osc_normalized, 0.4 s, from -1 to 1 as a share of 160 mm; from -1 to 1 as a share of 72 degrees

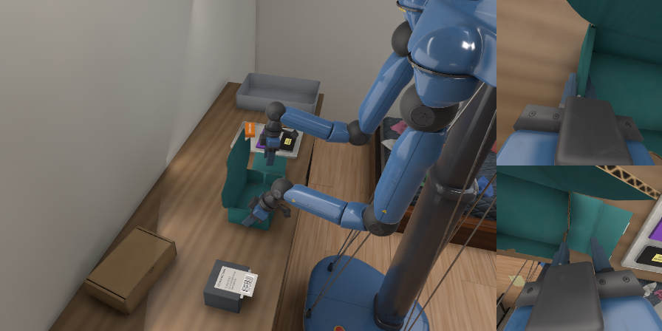R 494 -165 117, 7 2 -100, 40 -92 1, 42. L 510 107 27, 54 -1 -84, -1 -100 0, 14. Base. Camera 278 969 1004, 20 -75 -63, -96 -26 1

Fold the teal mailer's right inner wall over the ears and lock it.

[0.004, -0.449, 0.008, 0.032, -0.017, -0.297, 0.01, 0.000, 0.000, 0.000, 0.000, 0.000, 0.000, 0.76, 0.000, 0.000, 0.000]
